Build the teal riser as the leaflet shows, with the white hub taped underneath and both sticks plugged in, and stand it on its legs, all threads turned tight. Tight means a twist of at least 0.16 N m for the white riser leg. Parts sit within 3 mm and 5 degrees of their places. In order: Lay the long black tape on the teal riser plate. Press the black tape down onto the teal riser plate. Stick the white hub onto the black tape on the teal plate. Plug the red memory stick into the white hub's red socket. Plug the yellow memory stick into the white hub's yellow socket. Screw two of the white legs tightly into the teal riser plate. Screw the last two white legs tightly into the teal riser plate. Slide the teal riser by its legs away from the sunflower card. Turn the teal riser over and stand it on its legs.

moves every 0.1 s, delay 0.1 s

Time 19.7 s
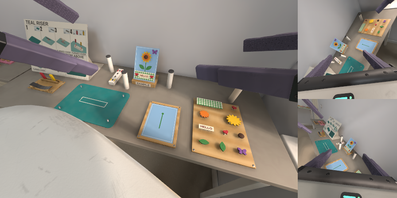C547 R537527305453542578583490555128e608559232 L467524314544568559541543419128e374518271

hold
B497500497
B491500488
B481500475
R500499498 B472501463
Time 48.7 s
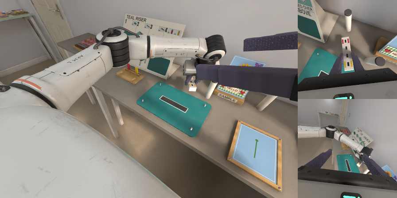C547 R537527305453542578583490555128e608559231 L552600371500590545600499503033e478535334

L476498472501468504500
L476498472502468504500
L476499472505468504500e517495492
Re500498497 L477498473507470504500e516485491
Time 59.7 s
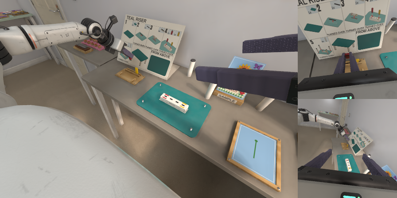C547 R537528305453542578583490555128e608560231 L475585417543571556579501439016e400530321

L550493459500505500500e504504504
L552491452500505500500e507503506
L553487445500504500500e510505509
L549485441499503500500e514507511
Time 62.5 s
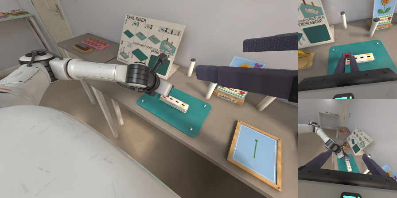C547 R537527305453542578583490555128e608559231 L522597358543570556579500439016e419550331

hold
hold
L500503500
L500506500
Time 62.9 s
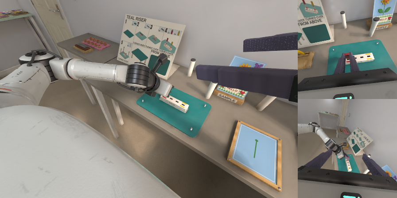C547 R537527305453542578583490555128e608559231 L522598358543571556579500439016e419550331

L501506500
L501505500
L500504500
L500503500
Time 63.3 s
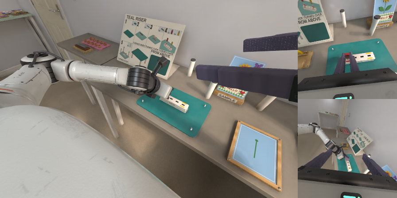C547 R537527305453542578583490555128e608559231 L523600358543570556579500439016e419551331

L500504501
L500506501
L500508501
L500510501
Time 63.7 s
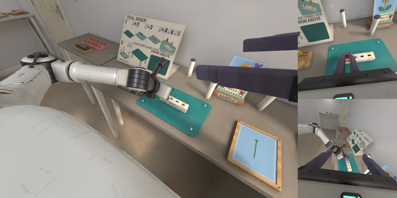C546 R537527306453542578583490555128e608559232 L523600358544570557579500439016e419552331

L500512501
L500513501
L500514501
L500515501
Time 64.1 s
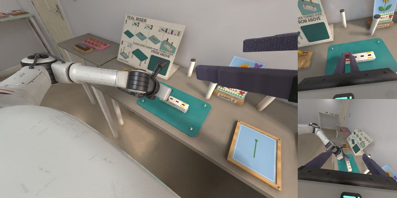C546 R537527306453542578583489555128e608559232 L523601359544569557579500439016e419552331

L500515501
L500515501
hold
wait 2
L500508501
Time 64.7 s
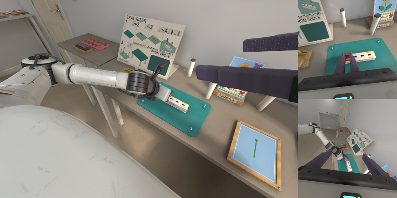C546 R537527306453542578583489555128e608559232 L523602359544569557579500439016e419553331

L500505500
L500502500
L500501500
L500500500
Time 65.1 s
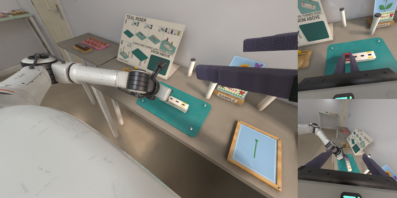C547 R537527305453542578583490555128e608559231 L522602358544570556579500439016e419552331

L500499500
hold
L500498500
hold
hold
L500498500500500500524
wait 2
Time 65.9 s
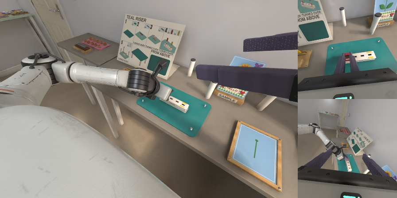C547 R537527305453542578583490555128e608559231 L523602358543571556579500439016e419552331

hold
hold
hold
hold
hold
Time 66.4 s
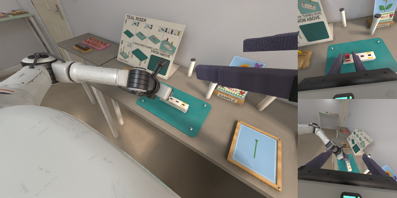C547 R537527305453542578583490555128e608559231 L523601358543571556579500439040e419552331

hold
L500485500
L498470502
L491466511
L482470523500499500500
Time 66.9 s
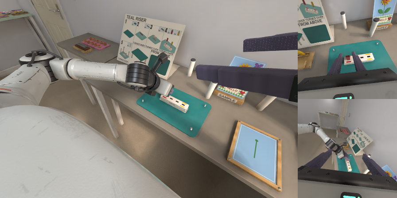C547 R537527305453542578583490555128e608559231 L522593359543571556579500439040e417548331

L475482534
L471494539e471485486
L468500541
L468500542500499500500
